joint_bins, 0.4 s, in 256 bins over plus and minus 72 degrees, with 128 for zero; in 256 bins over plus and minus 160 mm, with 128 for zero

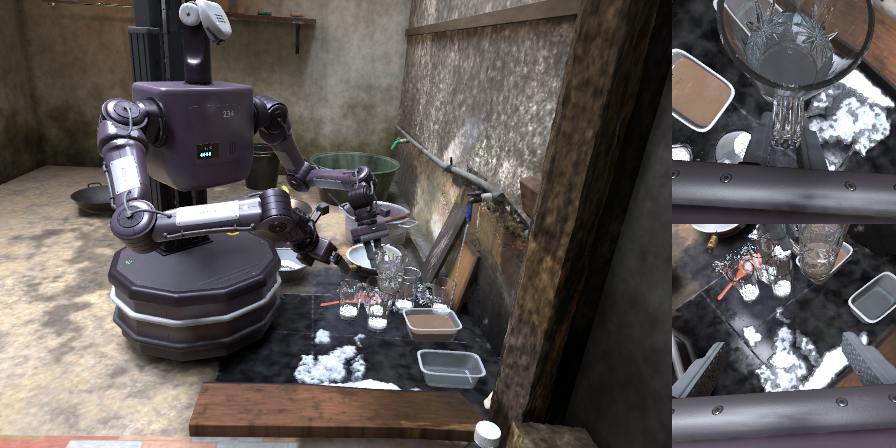R joints 51 19 -55 84 -72 -5 -142, 473 94 374, -8 70 -71, 99 12 0, 110. L joints -12 37 14 111 -67 -44 -116, 461 337 289, 48 -10 -87, -20 -98 0, 20. Torso joints 195. Camera 1195 -700 895, -62 70 -36, 74 68 6

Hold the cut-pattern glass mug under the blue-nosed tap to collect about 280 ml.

135 115 122 110 129 130 122 255 129 131 119 133 123 138 116 0 128
